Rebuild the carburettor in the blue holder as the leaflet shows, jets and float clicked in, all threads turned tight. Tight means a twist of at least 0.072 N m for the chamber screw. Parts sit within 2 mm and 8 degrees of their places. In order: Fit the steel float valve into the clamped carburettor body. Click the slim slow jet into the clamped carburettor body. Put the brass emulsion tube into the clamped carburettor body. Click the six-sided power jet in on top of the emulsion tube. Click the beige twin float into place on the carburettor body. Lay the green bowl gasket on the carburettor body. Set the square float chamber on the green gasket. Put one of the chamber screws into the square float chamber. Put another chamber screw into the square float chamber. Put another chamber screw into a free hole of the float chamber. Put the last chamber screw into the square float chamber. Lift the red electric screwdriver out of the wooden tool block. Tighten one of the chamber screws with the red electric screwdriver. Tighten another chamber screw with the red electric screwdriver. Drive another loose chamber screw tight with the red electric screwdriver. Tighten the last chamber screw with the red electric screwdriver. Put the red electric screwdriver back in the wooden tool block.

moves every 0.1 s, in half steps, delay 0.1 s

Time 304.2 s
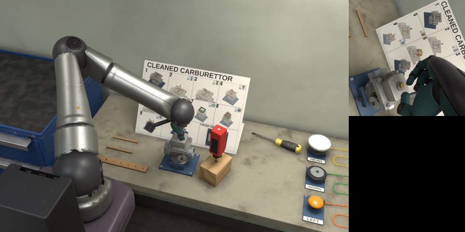C541 R508733494520598506477498597006t518532606i518562608m506543575r490540566l479539560e432642478

R553464489497546510500
R554464487499546512500
R554464487500546510500
R553464484502546511500
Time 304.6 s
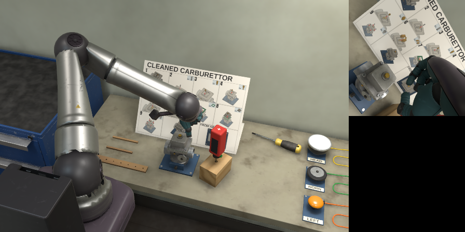C541 R516727492515599501503499600006t518532606i518562608m506543575r490540566l479539560e434639478

R553464484502546511500
R555464485502546511500e515490496
R554466487502546511500
R554466487503546510500
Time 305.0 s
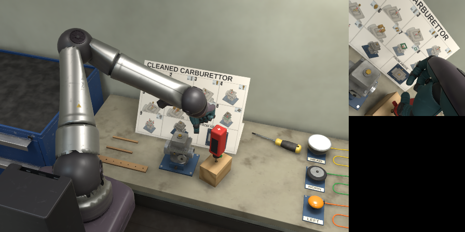C541 R525721490508600498528499596006t518532606i518562608m506543575r490540566l479539560e437636477

R555466485503546510500
R553466484506546509500
R551466485504546508500
R538474488504534505500
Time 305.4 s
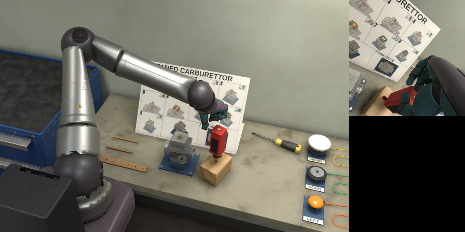C541 R533716488502600499551500586006t518532606i518562608m506543575r490540566l479539560e440634476

R522486494502520504500
R508494496
hold
hold
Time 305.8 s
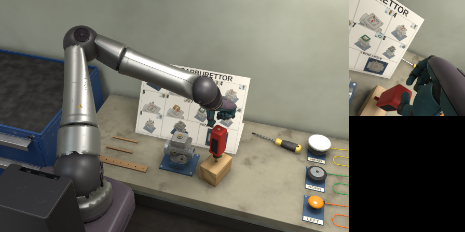C541 R537714487500600500561500579006t518532606i518562608m506543575r490540566l479539560e441634476

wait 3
R500500497
hold
hold
Rt500500501i500501501
Rt500495507i499508510m500500507r500500503l500499500
Rt501483516i499524517m499512532r499499521l502496510
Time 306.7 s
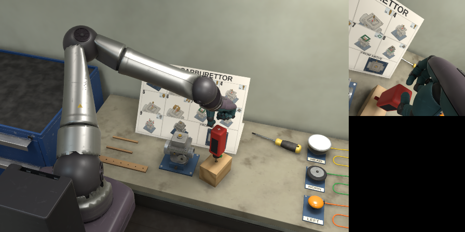C541 R537714487500600500561500579008t518530609i517565612m506543576r490540567l479539560e440634476

Rt499465516i499535513m498541547r497522548l499507535
Rt500467509i503531504m499554538r495557550l495538547
Rt498476501i503515500m499544516r498559530l491561531
Rt498489499i502505500m500520503r500538506l494551507
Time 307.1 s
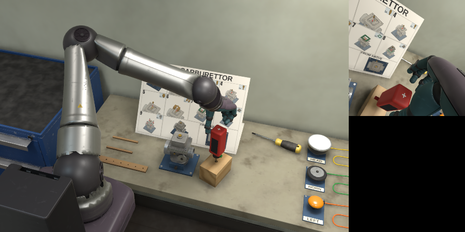C541 R537714487500600500561500579090t517493624i519603625m504594625r486588624l474574610e440634476

Rt498495499i502503500m500512500r502516498l499525495
Rt499498499r501510498l500512494
Rl500507496
Rr500503500l499505497
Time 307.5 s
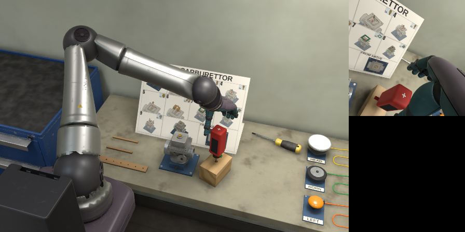C541 R537714487500600500561500579096t515489623i521605624m504605626r488606621l472602604e440634476

Rm500501500
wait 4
R502516497t500516502i500484502m500489500r500489500l500490505
R505534496t500518502i500483502m500488500r500488500l500489505e512524514
R506554495t500515501i500486501m500489500r500489500l500488504e518536520
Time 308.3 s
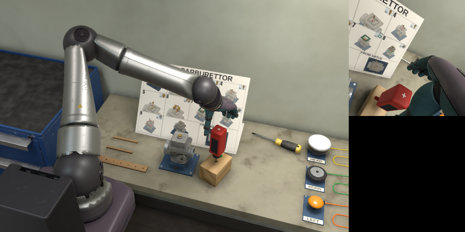C541 R537715487500600500561500579086t515497624i521596626m504600626r488600622l472594607e441635476

R505566496t500510500i500490500m500489500r500489500l500495501
R504572495t500505500i500497500m500488500r500488500l500497500
R501570496t500504500i500497500m500495500r500496500
R501558496t499500500i500501500m500500499r500496500
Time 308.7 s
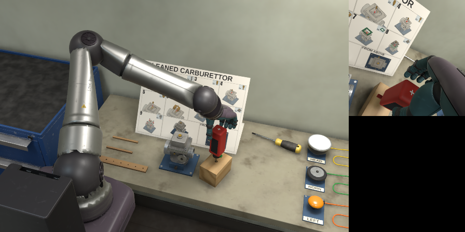C541 R537724487500600500561500579062t515509625i521585626m504587626r488587622l473586609e443640479

R501544498t500507499i500497499m500500499
R501528498t500501500i500498500m500497500
R498516499t500508499i500496500m500496500
Rt500497500i501500500m500498500
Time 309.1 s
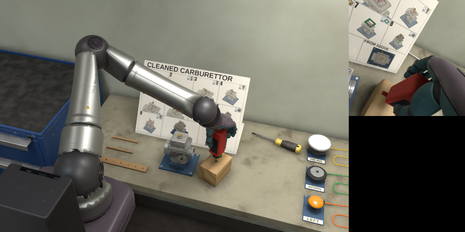C541 R537732486500600500561500579055t515513624i521583626m504584625r488583622l472586609e446644481

R500502497i500501500
hold
hold
hold
